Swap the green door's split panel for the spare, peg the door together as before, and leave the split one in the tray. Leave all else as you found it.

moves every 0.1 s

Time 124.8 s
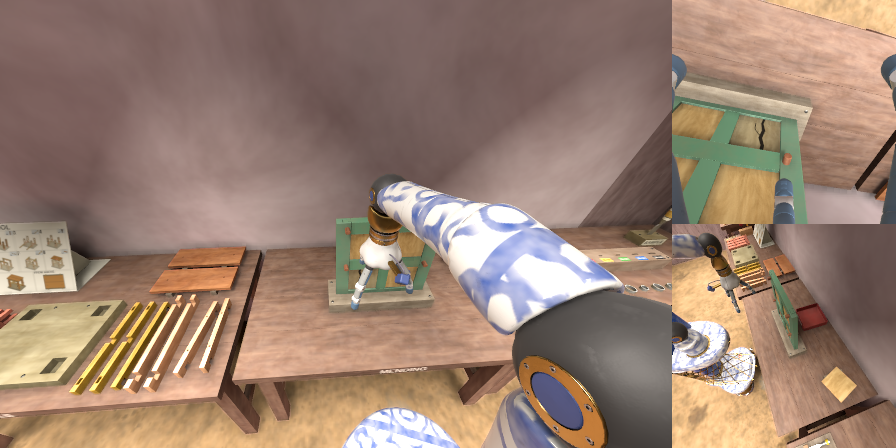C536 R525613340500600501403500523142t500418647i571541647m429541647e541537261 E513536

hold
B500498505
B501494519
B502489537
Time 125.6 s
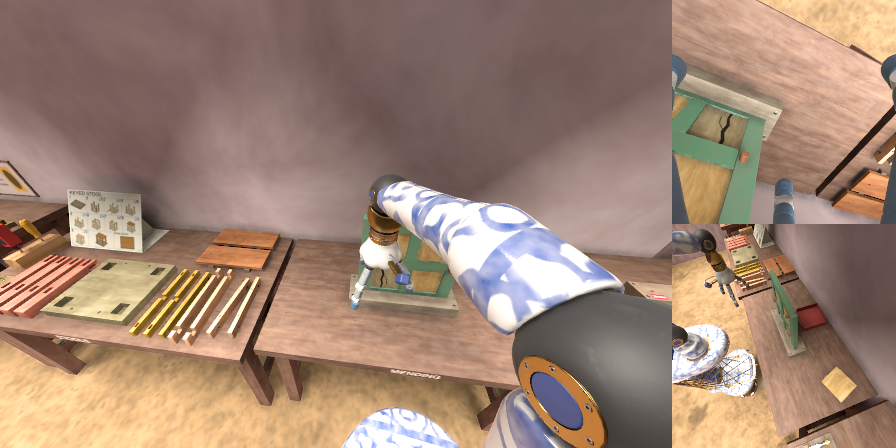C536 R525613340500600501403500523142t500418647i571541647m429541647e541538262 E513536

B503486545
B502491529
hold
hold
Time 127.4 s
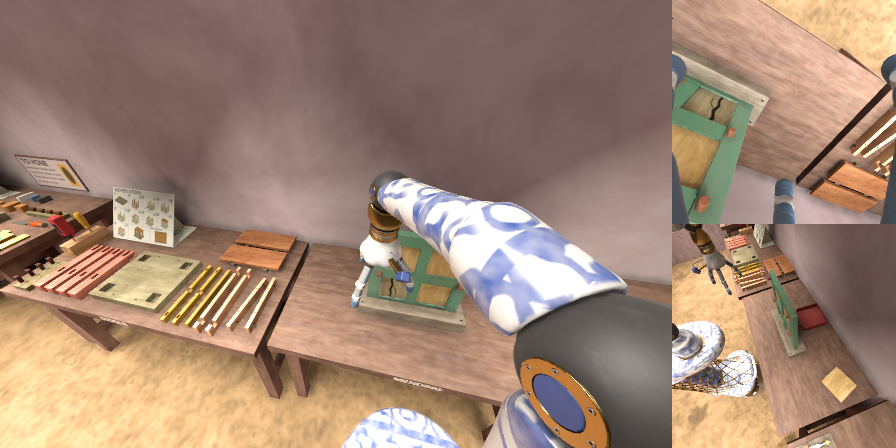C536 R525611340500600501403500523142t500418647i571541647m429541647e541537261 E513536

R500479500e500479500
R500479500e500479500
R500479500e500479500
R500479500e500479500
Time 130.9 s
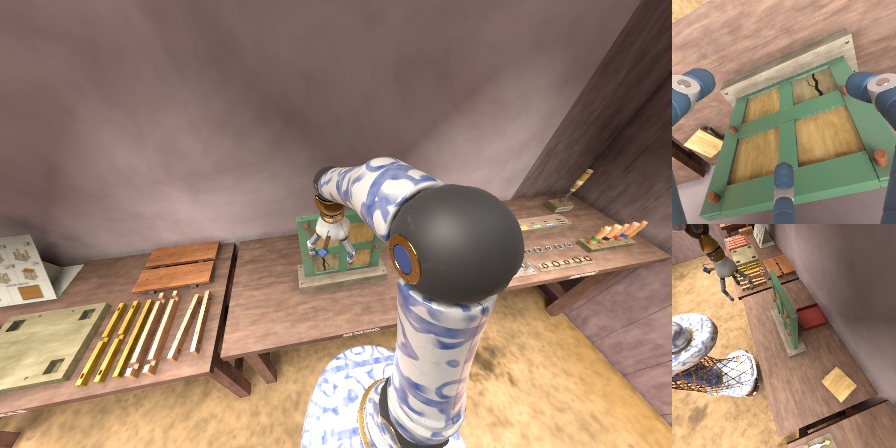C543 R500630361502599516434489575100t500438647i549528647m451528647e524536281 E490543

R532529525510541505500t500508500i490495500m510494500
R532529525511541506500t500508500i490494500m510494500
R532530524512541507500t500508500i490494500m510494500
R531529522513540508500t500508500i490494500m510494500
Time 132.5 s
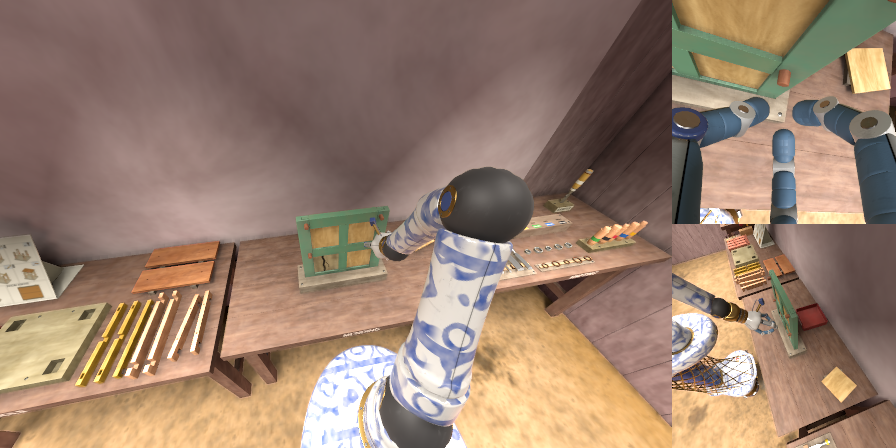C543 R541657390500571570599509491013t500482644i511506643m489506643e548545303 E490543

R506487505513522535500t500497502i508504503m492505503
R505486504513520536500
R504485503514517537500i506504503
R503484503516514538500
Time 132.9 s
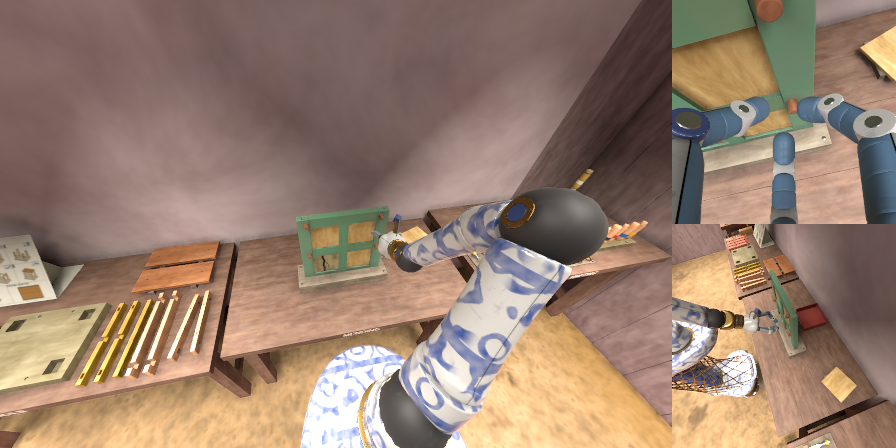C543 R544651392491554583574559469026t500479646i518510646m482510646e569550298 E490543

R503484502517511539500
R502484502518508538500
R501485502517506533500
R501487502515505529500
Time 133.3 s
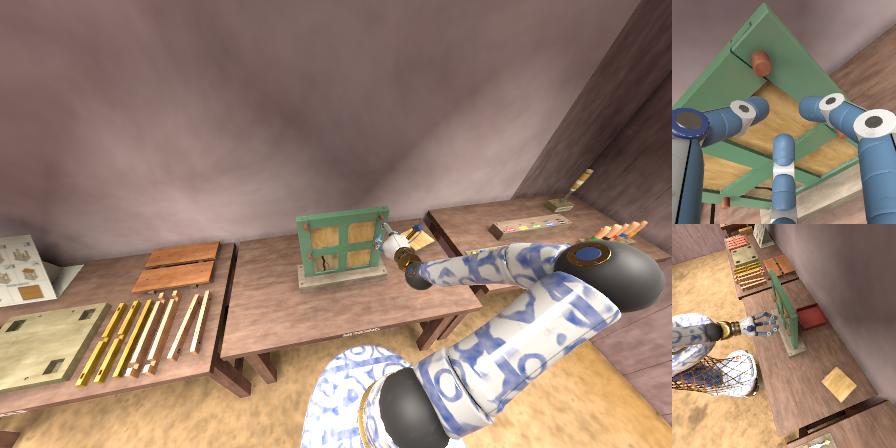C543 R545643394482525595528594480027t500479646i519511647m481511646e595569293 E490543

R500491501512504523500
R499494502509503516500
R498498507505501509500
R497499511503500505500
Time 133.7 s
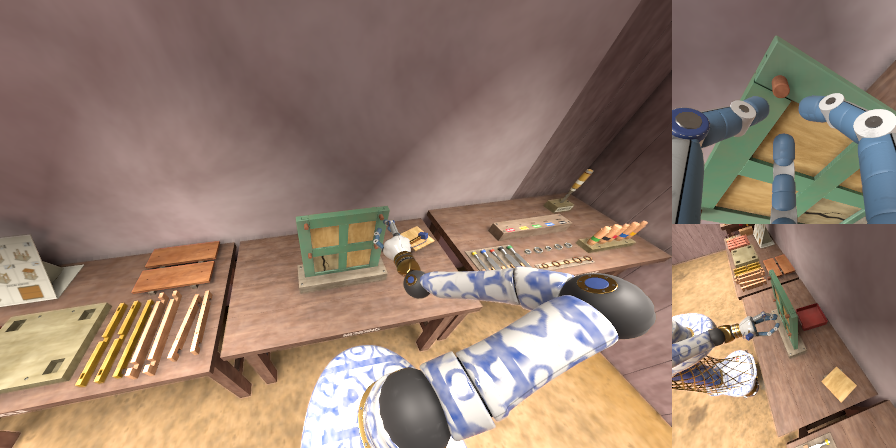C543 R545640395482508598503600492027t500479646i519511647m481511646e605585292 E490543

R498500508
hold
hold
R499501507503500500500
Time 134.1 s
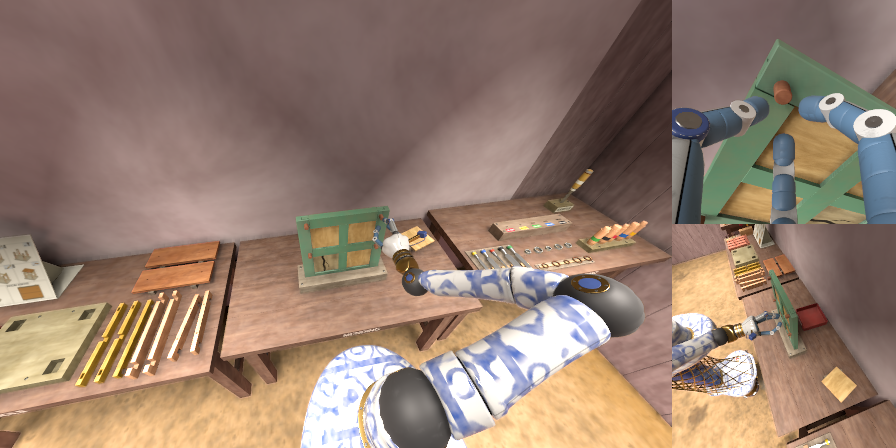C543 R545640397482507598501600494027t500479646i519511647m481511646e606587293 E490543

R499502514507499501500
R499503516507499502500
R498502514505500501500
R497500513e496506512
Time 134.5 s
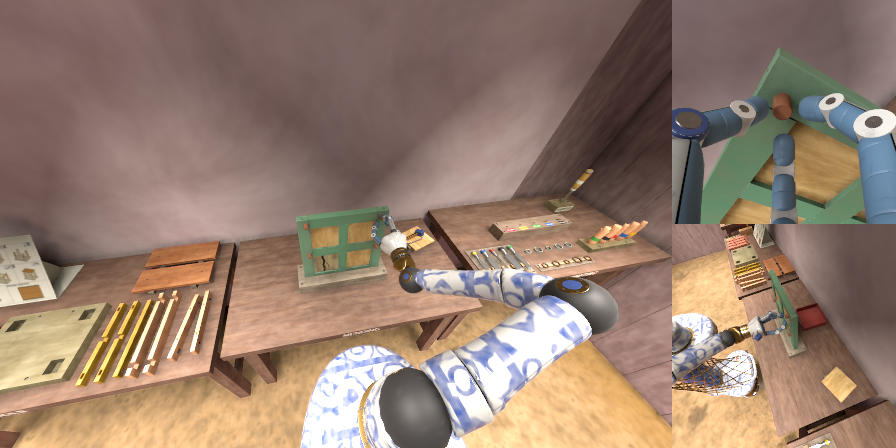C543 R544640403481498598499600502027t500479646i519511647m481511646e607596298 E490543

R497500512e495499510
R498499507
hold
R500500500
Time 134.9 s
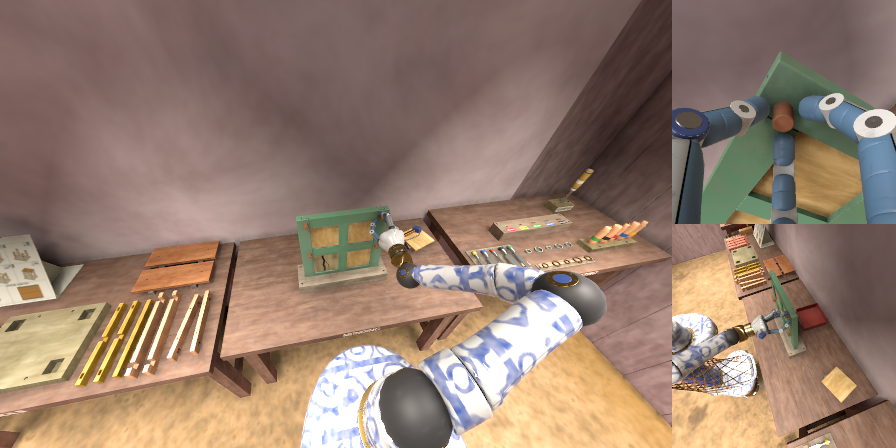C543 R543640406482497598499600503027t500479646i519511647m481511646e605595301 E490543

Rt500502501i497498500m502499501
Rt500504501i495497500m506496501
Rt500505500m506497500
Rt500506500i495497500m505497500
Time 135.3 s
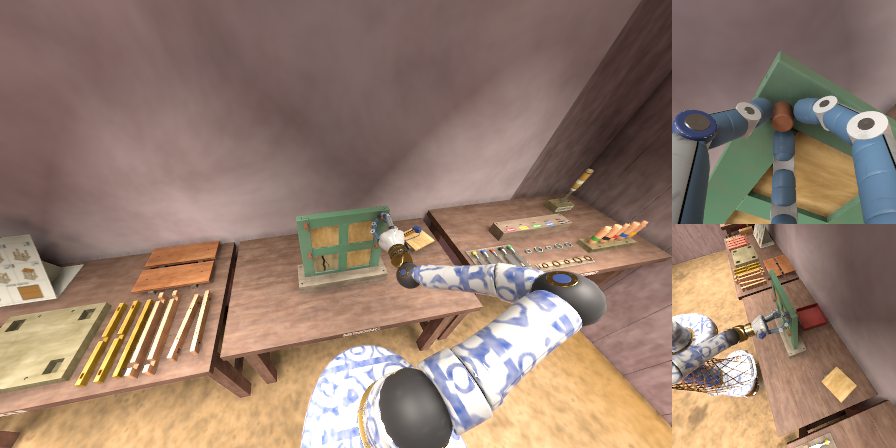C543 R543640406482497598499600503018t500482647i514508647m486508647e605595301 E490543

Rt500502499i498499499m502499499
Rt500510495i488493493m512493493
Rt500520488i476486483m524486483
Rt500528482i468481473m531482474
Rm528484476
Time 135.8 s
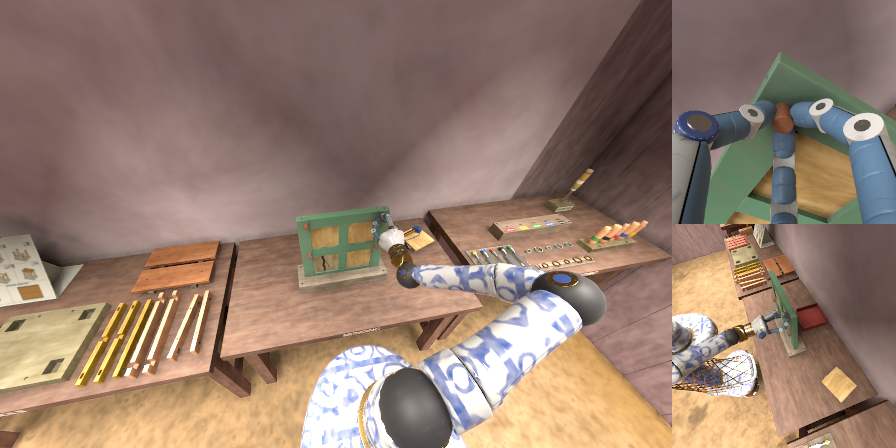C543 R543640406482497598499600503010t500485645i511507645m491505644e605595301 E490543

Rt500523486i474484479m524486481
Ri474483479
hold
Rm524486480
R500500499
R501500493
R502500487
R503500484t500525485i472481476m526485478
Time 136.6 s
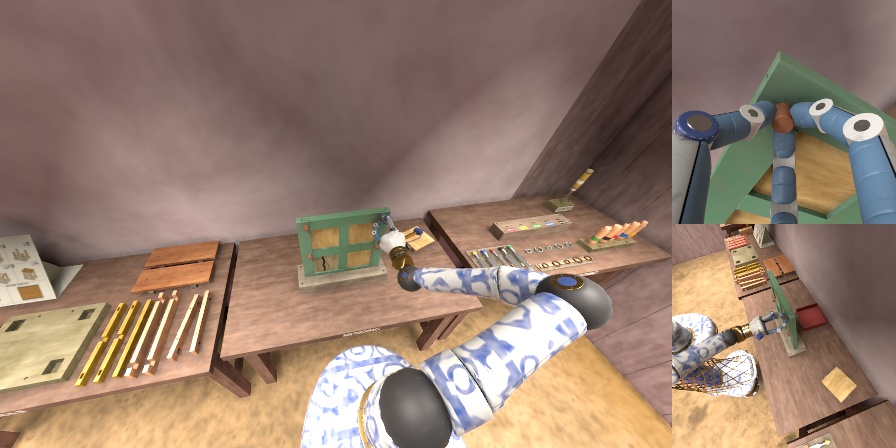C543 R544640403482497598499600503010t500485646i511507645m491505644e606595298 E490543

R503500483
R504500481t500528482i469479472m529483474
R503500482t500530479i466478467m532481469
R502499488t500532477i465477464m533481467
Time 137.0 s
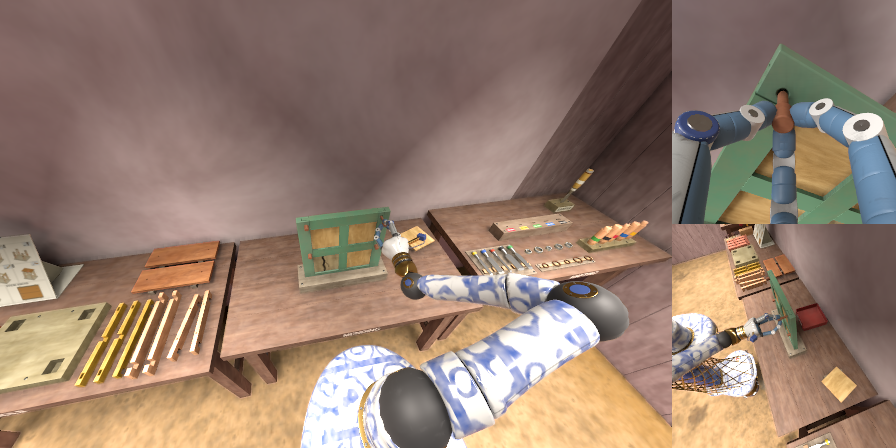C543 R545640397482497598499600503009t500486645i511507645m491505644e608594294 E490543

Ri465477465
Rt500531478
Rt500527483i470479473m528483476
R500500500t500523486i473481477m524485480
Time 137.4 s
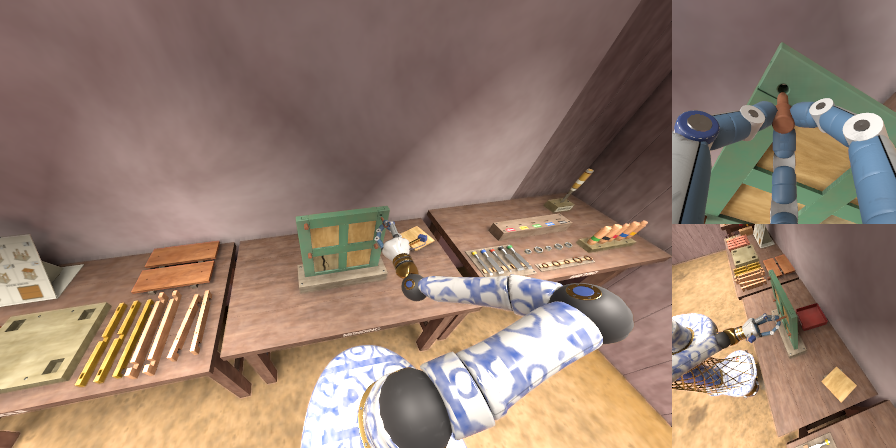C543 R545640396482497598499600503009t500486645i511507645m492505644e608594293 E490543

hold
hold
hold
R498500505499502500500
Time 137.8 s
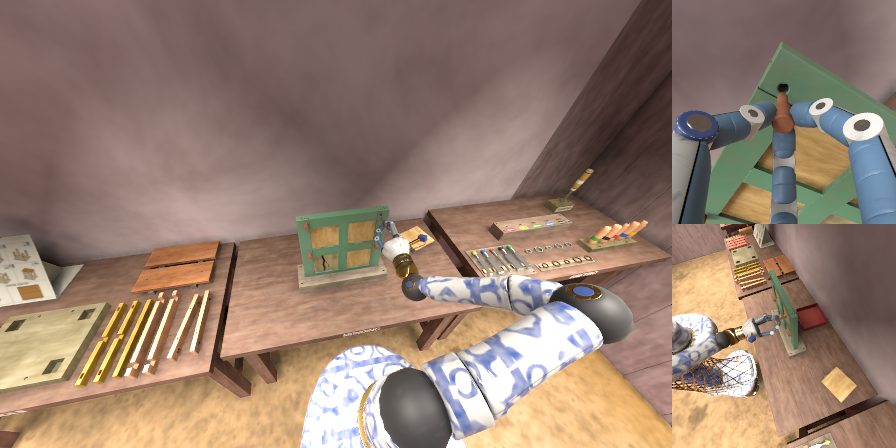C543 R545640397482498598499600502009t500485645i511507645m492505644e608594293 E490543

R497500509498504500500
R497499511498503500500
R498498511498502500500
R498499511t500524485i473480476
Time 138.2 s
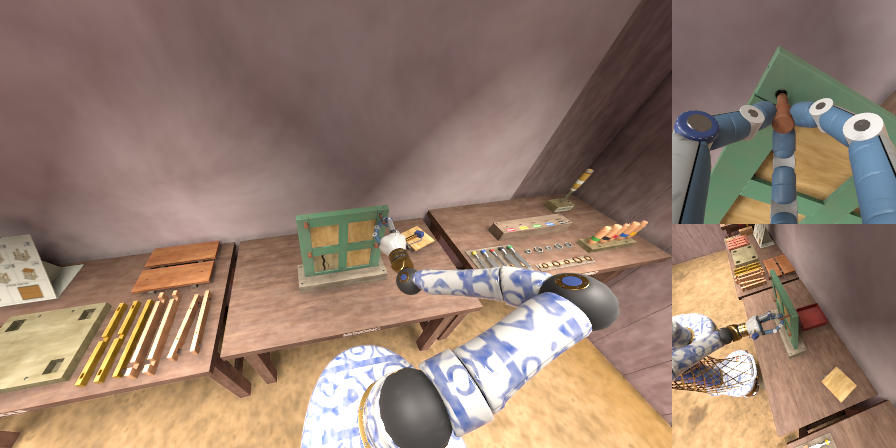C543 R544639401486500599499600500009t500485645i511507645m492505644e606593298 E490543

R498499510499500499500
R499500507t500526484i471479474m526484478
R499500505499500500500t500529480i468477468m530482472
Rt500533477i464476463m533480467
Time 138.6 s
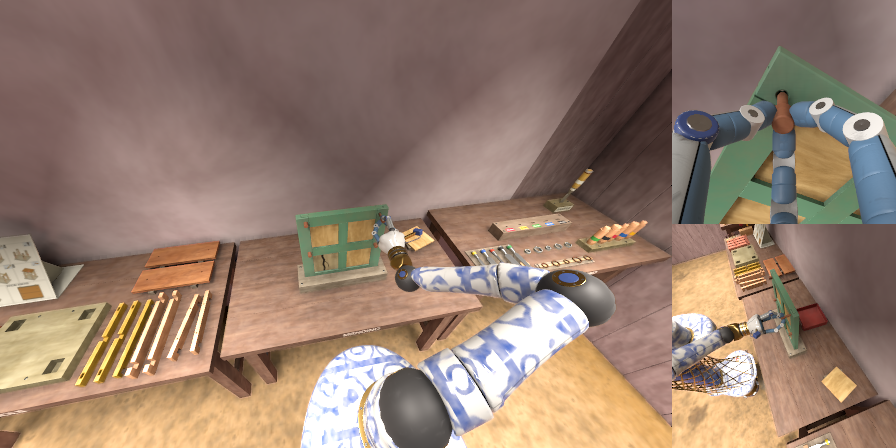C543 R544639403486501599500600499009t500486645i511507645m492505644e605592299 E490543

Rt500534475i463475461m534480465
Rt500527483i470480473m528483476
R501501502t500510495i488492493m511494493
R501501499501500500500t500499500i500500501m500500501
R501501496502499501500t500499500i501500500m499500500
R501501494i499500500
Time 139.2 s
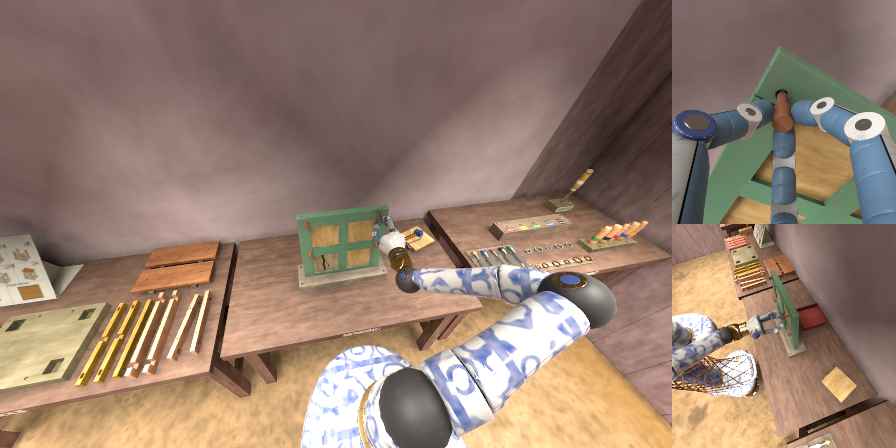C543 R544639401485500599499600500013t500483646i513508646m490506645e606593298 E490543

Rt500500499i500500499m500500499
Rt500497499i502501499m498502499
Rt500494500i506503500m492505501
Rt500493501i507504500m490506502
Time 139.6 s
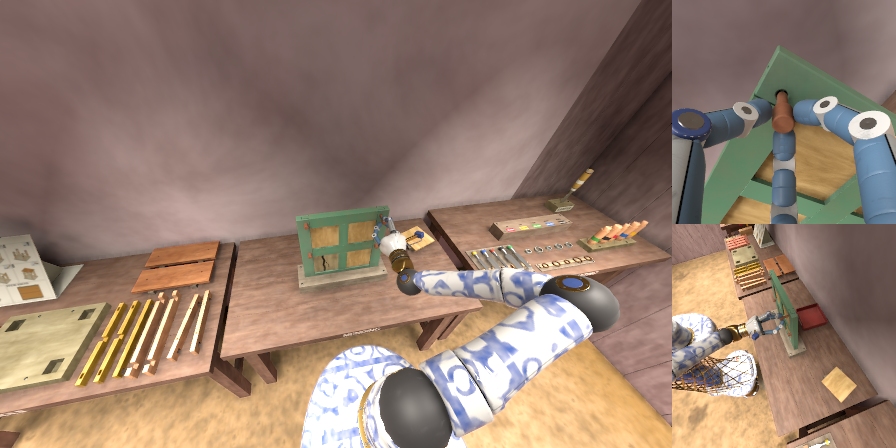C543 R544640400485500599499600500018t500480645i515509645m488507644e606594297 E490543

Rt500497501m492504502
R501500498i503501501
R502502488
R504507479i500500501m499500501e505501489
